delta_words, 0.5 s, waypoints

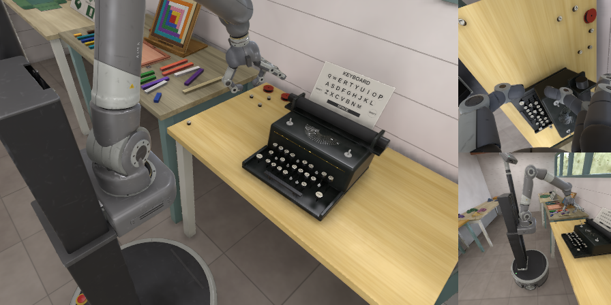R 94 554 968, 22 97 12, 92 -25 31, 34, tips 0 -30 158, 30 122 159, 0 28 160, -30 124 157. Base. Camera 784, 3 67 74, 100 -5 0

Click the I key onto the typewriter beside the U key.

R right 13 down 46 away 108 tipnear 9 ccw 41 tipright 2 open 1t500500500i500503497m500500500r500500500 B500500500
